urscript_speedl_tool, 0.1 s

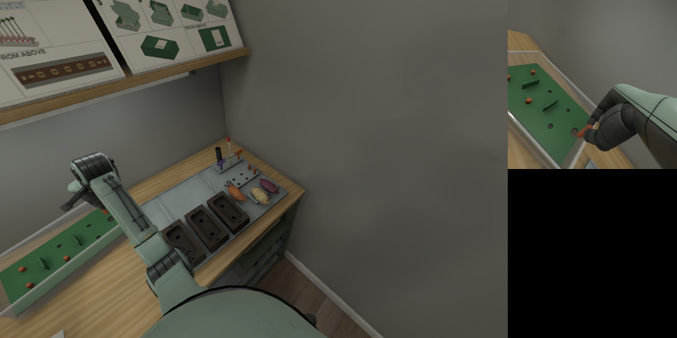R -550 580 394, -5 100 2, -91 -6 41, 1, tips 19 42 148, 21 70 150, 8 54 76, -13 51 68. Base. Camera 748, 0 71 70, 100 0 0

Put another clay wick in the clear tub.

speedl(in_tool([0.191, 0.151, 0.027, 0.01, 0.02, -0.35]), a=5)
rq_move(255)
set_thumb([0.000, 0.000, 0.000])
set_index([0.000, 0.000, 0.000])
set_middle([0.000, 0.000, 0.000])
set_ring([0.000, 0.000, 0.000])
set_base([0.000, 0.000, 0.00])
